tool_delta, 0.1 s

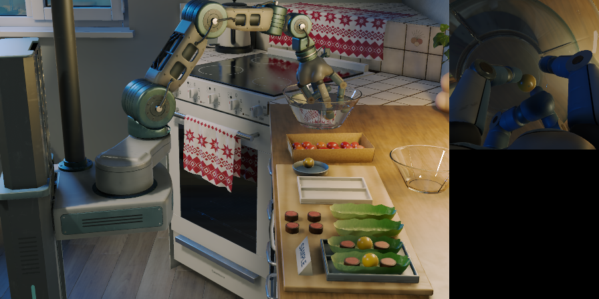R 298 510 1820, 37 93 4, 10 0 -99, 23, tips 0 -19 157, 39 0 158, 0 23 159, 23 0 98. Base. Camera 566, 0 33 94, 100 0 0

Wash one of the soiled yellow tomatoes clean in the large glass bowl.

R503479501500500500485t500501500i500500500m500497499r500500500 B500500500
